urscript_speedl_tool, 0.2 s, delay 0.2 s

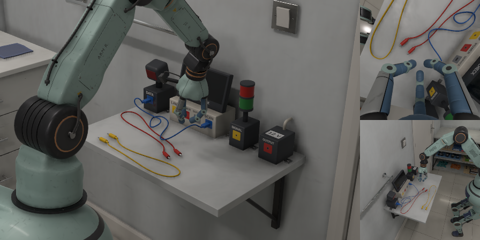R 27 765 1628, -16 97 19, 65 -5 76, 19, tips 0 -18 146, 16 9 147, -15 9 147. Base. Camera 1666, 0 43 90, 100 -1 0

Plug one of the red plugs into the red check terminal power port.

speedl(in_tool([0.000, 0.000, 0.000, 0.00, 0.00, 0.00]), a=5)
rq_move(107)
set_thumb([0.000, -0.169, 0.019])
set_index([0.158, 0.090, 0.016])
set_middle([-0.158, 0.089, 0.016])
set_base([0.000, 0.000, 0.00])
